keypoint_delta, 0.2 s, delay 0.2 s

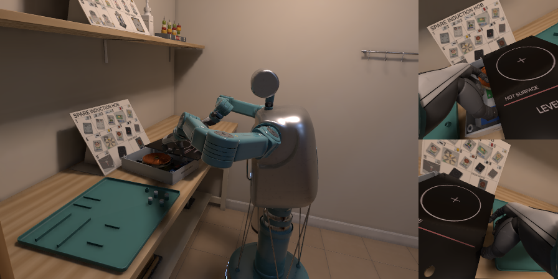R -31 427 1229, -15 95 -29, -81 5 58, 35, tips 2 12 123, 17 90 125, 5 34 76. L -131 428 1027, 13 94 32, 95 -2 -32, 38, tips 7 -10 123, 21 -90 124, 6 -35 76. Base. Camera 529, 2 32 95, 100 -6 0

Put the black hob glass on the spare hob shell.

R499498469494499500501498495t506501501i506497501m500500500 L500498484499500497509500499t504502500i506504501m500501500 B500500500
